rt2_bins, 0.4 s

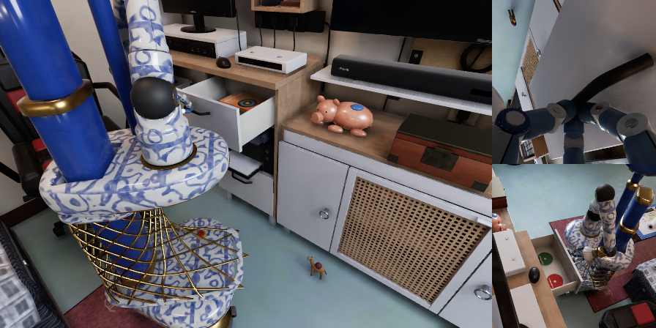R 99 293 787, 76 4 -65, 54 54 65, 0, tips 0 -7 145, 4 9 147, -5 3 147. Camera 258 -631 1200, 4 80 -60, 100 -8 -5

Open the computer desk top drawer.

0 128 128 128 128 128 128 255 128 121 133 137 134 136 119 133 136
